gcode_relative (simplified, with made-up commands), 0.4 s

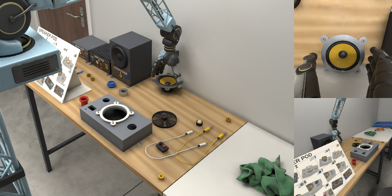R 859 121 73, -1 0 -100, -2 100 0, 152, tips 0 -93 176, 30 90 178, 0 90 178, -30 90 178. Base. Camera -166 -977 996, 51 64 -58, 78 -62 0

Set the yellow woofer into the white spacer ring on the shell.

G91 G1 X-0.2 Y-0.3 Z-4.6 A0.0 B0.0 C0.0 S133.5
M100 (thumb) 0.0 14.4 0.6
M100 (index) 0.0 -14.2 0.3
M100 (middle) 0.0 -15.0 0.3
M100 (ring) 0.0 -14.8 0.2
